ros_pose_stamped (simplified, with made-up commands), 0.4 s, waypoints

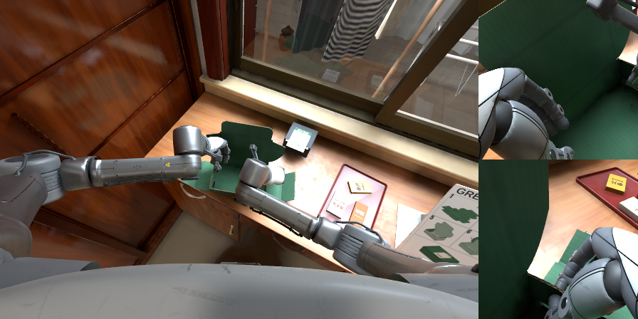R 536 -98 38, 38 20 -91, 7 -98 -18, 0, tips 18 43 121, 20 56 122, 7 48 68, -11 46 60. L 524 84 134, -18 -9 -98, -92 36 14, 22, tips 16 -33 134, 25 -70 135, 7 -73 135, -11 -72 131. Base. Head 2 58. Camera 123 4 815, 53 2 -85, 4 -100 0
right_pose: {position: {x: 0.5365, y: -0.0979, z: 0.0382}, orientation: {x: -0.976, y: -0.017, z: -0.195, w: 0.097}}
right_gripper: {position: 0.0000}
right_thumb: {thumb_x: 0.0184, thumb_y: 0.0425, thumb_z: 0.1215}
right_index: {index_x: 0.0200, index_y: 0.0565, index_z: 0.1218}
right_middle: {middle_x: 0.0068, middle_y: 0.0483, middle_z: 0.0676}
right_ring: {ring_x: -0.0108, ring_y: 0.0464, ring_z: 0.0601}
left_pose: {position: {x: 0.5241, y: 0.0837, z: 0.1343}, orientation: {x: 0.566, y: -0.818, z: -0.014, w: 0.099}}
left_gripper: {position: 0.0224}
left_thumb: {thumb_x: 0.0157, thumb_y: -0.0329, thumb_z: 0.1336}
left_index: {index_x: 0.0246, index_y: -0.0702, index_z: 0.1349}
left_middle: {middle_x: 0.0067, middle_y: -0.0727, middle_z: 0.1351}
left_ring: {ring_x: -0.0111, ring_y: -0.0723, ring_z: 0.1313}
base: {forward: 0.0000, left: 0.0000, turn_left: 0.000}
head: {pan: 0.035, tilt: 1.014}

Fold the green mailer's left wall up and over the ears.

right_pose: {position: {x: 0.5353, y: -0.0973, z: 0.0331}, orientation: {x: -0.976, y: -0.016, z: -0.190, w: 0.101}}
right_gripper: {position: 0.0002}
right_thumb: {thumb_x: 0.0223, thumb_y: 0.0714, thumb_z: 0.1056}
right_index: {index_x: 0.0257, index_y: 0.0308, index_z: 0.1033}
right_middle: {middle_x: 0.0068, middle_y: 0.0484, middle_z: 0.0680}
right_ring: {ring_x: -0.0108, ring_y: 0.0459, ring_z: 0.0604}
left_pose: {position: {x: 0.5279, y: 0.1236, z: 0.1633}, orientation: {x: 0.778, y: -0.603, z: -0.032, w: 0.175}}
left_gripper: {position: 0.0262}
left_thumb: {thumb_x: 0.0152, thumb_y: -0.0293, thumb_z: 0.1343}
left_index: {index_x: 0.0250, index_y: -0.0716, index_z: 0.1352}
left_middle: {middle_x: 0.0067, middle_y: -0.0720, middle_z: 0.1352}
left_ring: {ring_x: -0.0111, ring_y: -0.0721, ring_z: 0.1313}
base: {forward: 0.0001, left: -0.0001, turn_left: 0.000}
